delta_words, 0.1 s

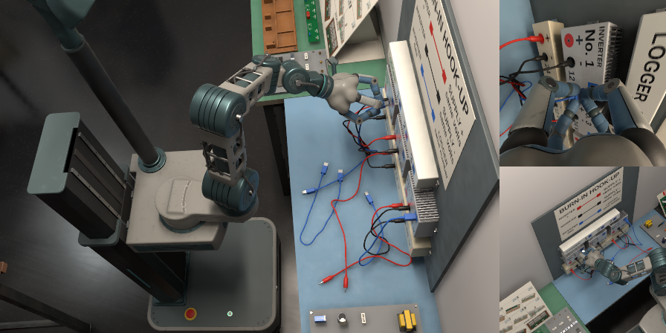R 165 1139 791, 83 56 0, 39 -58 -71, 9, tips 0 -19 154, 9 0 149, 0 9 149, -19 0 154. Base. Camera 1377, -14 87 48, 99 16 0

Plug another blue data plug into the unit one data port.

R right 0 tipaway 0 close 9t500514493i487500492m500488492r524499485 B500500500
